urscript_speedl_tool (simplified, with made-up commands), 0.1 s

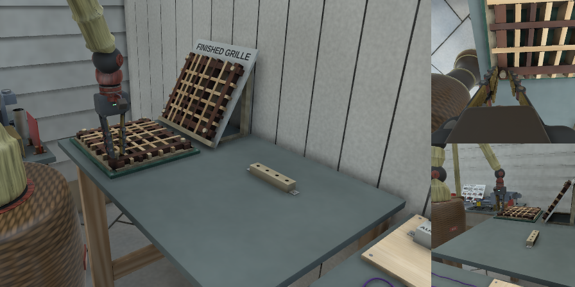R -300 459 1041, 1 100 0, 78 0 62, 26. Base. Camera 1386, 1 39 92, 100 -2 0

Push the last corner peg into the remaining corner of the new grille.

speedl(in_tool([0.002, -0.003, -0.043, 0.00, 0.00, 0.00]), a=5)
rq_move(204)
set_base([0.000, 0.000, 0.00])
